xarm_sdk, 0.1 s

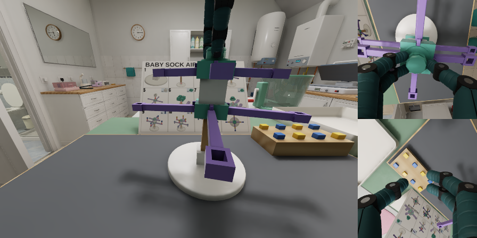R 448 -388 287, 0 -1 -100, -78 63 0, 27, tips 0 -23 145, 12 22 147, -12 22 146. L 425 -61 252, -1 -1 -100, -99 17 1, 25, tips 0 22 145, 12 -21 147, -12 -19 146. Base. Head 0 20. Camera 201 0 210, 94 0 -34, 0 -100 0
right.set_servo_cartesian([448.5, -388.4, 286.8, -180.0, -0.4, -128.8])
right.set_gripper_position(184)
right.move_thumb(0.0, -22.5, 145.0)
right.move_index(11.5, 21.9, 146.6)
right.move_middle(-11.5, 21.7, 146.3)
left.set_servo_cartesian([425.2, -60.7, 251.5, 179.3, -0.7, -99.6])
left.set_gripper_position(168)
left.move_thumb(0.0, 21.8, 145.2)
left.move_index(11.5, -21.0, 146.7)
left.move_middle(-11.5, -19.3, 146.1)
base.move(0.0, 0.0, 0.0)
head.move(0.0, 20.1)

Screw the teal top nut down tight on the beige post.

right.set_servo_cartesian([462.6, -393.5, 263.2, -179.6, 0.0, -150.7])
right.set_gripper_position(182)
right.move_thumb(0.0, -22.6, 145.0)
right.move_index(11.5, 22.0, 146.5)
right.move_middle(-11.5, 21.8, 146.2)
left.set_servo_cartesian([425.2, -60.1, 252.5, 179.3, -0.7, -99.9])
left.set_gripper_position(204)
left.move_thumb(0.0, 24.7, 145.1)
left.move_index(11.5, -24.5, 146.6)
left.move_middle(-11.5, -22.7, 146.1)
base.move(0.0, 0.1, 0.0)
